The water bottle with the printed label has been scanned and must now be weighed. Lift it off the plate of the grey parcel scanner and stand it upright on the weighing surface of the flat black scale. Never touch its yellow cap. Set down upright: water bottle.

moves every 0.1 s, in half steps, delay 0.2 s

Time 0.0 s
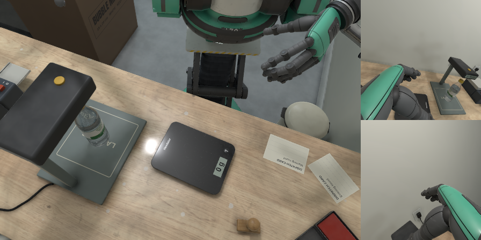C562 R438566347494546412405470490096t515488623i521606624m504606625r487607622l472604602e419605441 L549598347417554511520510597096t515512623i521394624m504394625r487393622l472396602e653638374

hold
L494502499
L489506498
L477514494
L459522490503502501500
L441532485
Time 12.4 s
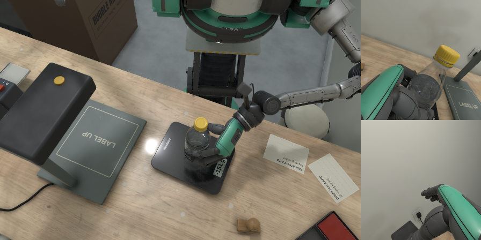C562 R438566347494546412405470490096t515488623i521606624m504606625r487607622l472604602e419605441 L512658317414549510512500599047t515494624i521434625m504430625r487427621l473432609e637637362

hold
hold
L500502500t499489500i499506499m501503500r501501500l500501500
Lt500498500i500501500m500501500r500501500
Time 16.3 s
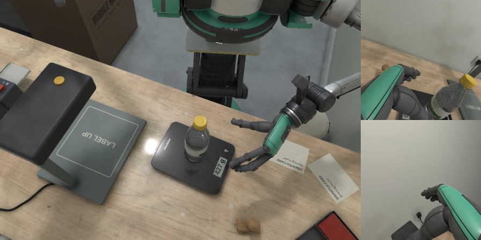C562 R438566347494546412405470490096t515488623i521606624m504606625r487607622l472604602e419605441 L538646314413549510511500599096t515512623i521394624m504393625r487393622l473399604e656624376

hold
hold
hold
hold
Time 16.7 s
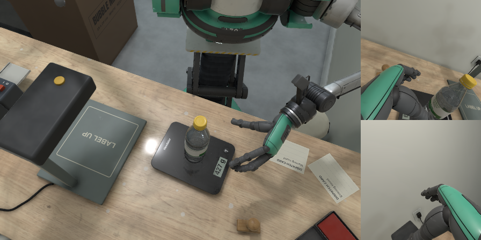C562 R438566347494546412405470490096t515488623i521606624m504606625r487607622l472604602e419605441 L538646314413549510511500599096t515512623i521394624m504393625r487393622l473399604e656624376

done
